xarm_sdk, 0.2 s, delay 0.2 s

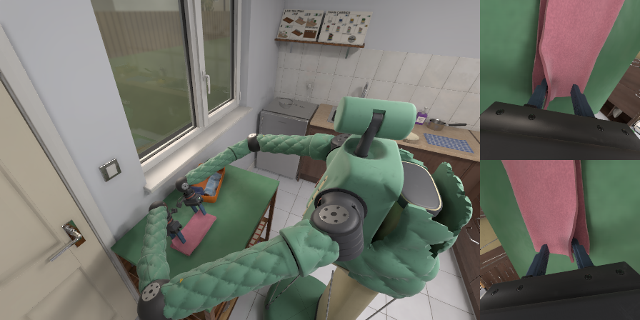R 729 49 829, -48 1 -87, 87 3 -48, 44. L 723 251 829, -48 1 -88, -88 -4 48, 44. Base. Camera 179 721 1824, 34 -74 -58, -90 -43 2
right.set_servo_cartesian([729.1, 48.9, 829.1, -151.0, -1.5, 91.5])
right.set_gripper_position(343)
left.set_servo_cartesian([723.5, 250.9, 829.0, 151.2, 1.7, -88.6])
left.set_gripper_position(342)
base.move(0.0, 0.0, 0.0)

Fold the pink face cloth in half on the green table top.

right.set_servo_cartesian([733.3, 37.8, 899.8, -152.1, -1.5, 91.4])
right.set_gripper_position(353)
left.set_servo_cartesian([733.2, 250.4, 867.3, 152.1, 2.8, -86.0])
left.set_gripper_position(355)
base.move(0.4, 0.0, 0.0)
